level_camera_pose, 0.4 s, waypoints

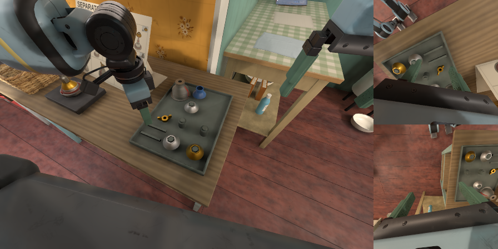R 230 160 180, 0 100 0, -98 0 22, 110. L -125 311 273, 0 100 0, -46 0 89, 68. Base. Camera 440, 0 81 59, 100 0 0
R558540295500600500402500522110 L469578318500600500454500589068 B500500500

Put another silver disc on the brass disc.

L486586308500600501462499592068
